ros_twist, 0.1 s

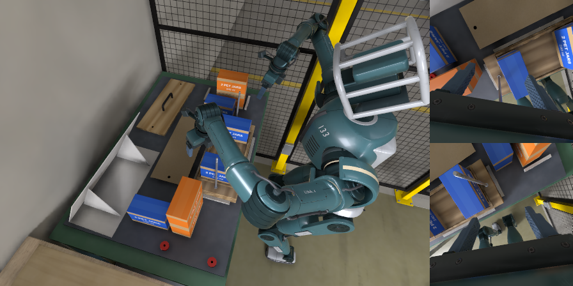R 339 -213 282, 24 -6 -97, -27 -96 -1, 82. L 506 151 274, 17 -13 -98, -61 -79 0, 90. Base. Camera 323 648 985, 16 -59 -79, -96 -28 1

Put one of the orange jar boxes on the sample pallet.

right_twist: {linear: {x: -0.004, y: -0.006, z: 0.004}, angular: {x: 0.02, y: 0.00, z: -0.03}}
right_gripper: {position: 0.082}
left_twist: {linear: {x: 0.025, y: 0.117, z: 0.037}, angular: {x: 0.11, y: 0.09, z: -0.73}}
left_gripper: {position: 0.090}
cmd_vel: {linear: {x: 0.000, y: 0.000}, angular: {z: 0.00}}
